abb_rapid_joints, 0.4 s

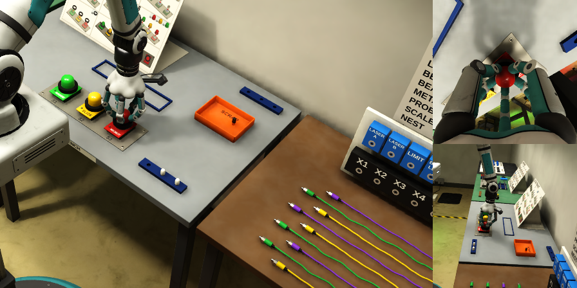R joints -9 51 112 0 21 -167, 492 69 61, -8 -1 -100, -99 7 8, 32, tips 0 -23 147, 23 -7 146, 14 20 147, -14 20 146, -22 -7 146. Torso joints 881. Base. Camera -356 -773 1214, 59 36 -72, 63 -77 13
MoveAbsJ [-9.0,51.5,111.6,-0.2,21.5,-167.0], vmax, fine, tool0;
g_MoveTo 31.9;
Set_thumb [0.0,-22.9,146.7];
Set_index [22.6,-7.3,145.7];
Set_middle [14.4,20.4,146.6];
Set_ring [-13.9,19.6,146.3];
Set_little [-22.4,-6.9,146.4];
Set_torso [881.5];
Set_base [0.0,0.0,0.0];

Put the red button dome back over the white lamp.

MoveAbsJ [-9.0,50.7,114.4,-0.4,16.0,-166.7], vmax, fine, tool0;
g_MoveTo 17.2;
Set_thumb [0.0,-9.1,139.9];
Set_index [6.7,-1.6,137.0];
Set_middle [2.7,4.3,136.7];
Set_ring [-2.9,3.7,136.4];
Set_little [-3.6,-1.9,136.5];
